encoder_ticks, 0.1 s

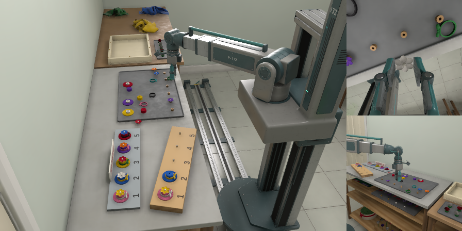R joints 53 85 69 69 0 -85 -32, 412 -474 90, 0 0 -100, -36 -93 0, 32. Torso joints 656. Base. Camera 602 1054 944, -10 -80 -59, -99 13 0
2646,3019,69,69,2046,1078,1689,32,656,0,0,2048

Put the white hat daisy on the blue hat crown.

2592,3035,46,47,2048,1060,1711,0,656,0,0,2048
